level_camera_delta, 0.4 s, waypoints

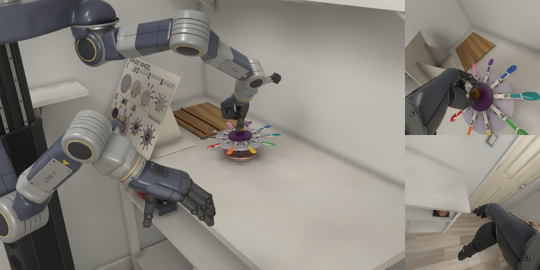R -81 487 724, 8 99 10, 100 -9 4, 96, tips 15 -12 123, 21 106 124, 4 106 125, -13 107 122, -28 104 102. L 81 592 1387, 0 100 0, 44 0 -90, 5, tips -1 -33 124, 32 -61 126, 7 -44 70, -10 -42 62, -22 -41 56. Base. Camera 1496, -3 41 91, 100 7 0

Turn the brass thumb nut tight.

R500500500500500500500 L500500500500500500513t518508500i482492500m500500500r500500500l500500500 B500500500
